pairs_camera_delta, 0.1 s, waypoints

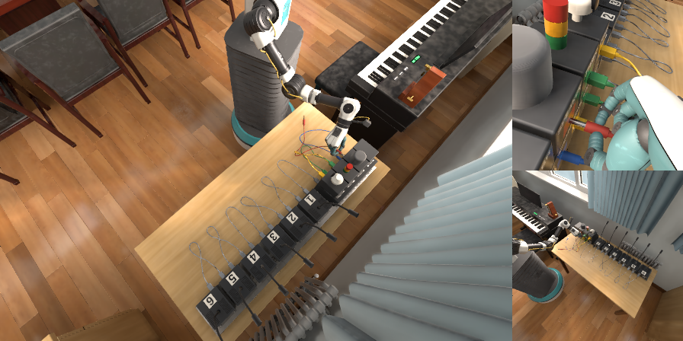R 398 -86 1189, 27 61 74, -75 62 -24, 1, tips 17 34 106, 19 57 108, 7 45 63, -11 43 56, -22 42 51. Base. Camera 1199, 0 -35 -94

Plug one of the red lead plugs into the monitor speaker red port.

position x=+2 y=+3 z=-1 rotation rx=+0.3 ry=+0.1 rz=-0.5 grip=-1 thumb thumb_x=+2 thumb_y=+7 thumb_z=-2 index index_x=+1 index_y=-8 index_z=-3 middle middle_x=+0 middle_y=+0 middle_z=+0 ring ring_x=+0 ring_y=+0 ring_z=+0 little little_x=+1 little_y=-1 little_z=+1 | base forward=+0 left=+0 turn_left=-0.1
